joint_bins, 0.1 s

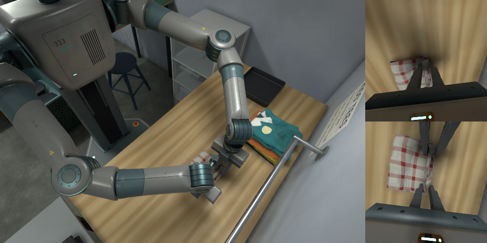R joints 70 8 -75 58 -107 81 -44, 733 2 803, 1 18 -98, 100 1 1, 21. L joints 82 22 -101 68 94 -66 -46, 732 118 807, 2 -17 -98, 100 1 2, 25. Torso joints 709. Base. Camera 823 -219 1608, -39 42 -82, 74 67 0

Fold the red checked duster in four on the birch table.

128 128 128 128 128 128 128 37 128 128 128 128 128 128 128 36 128 128 128 128
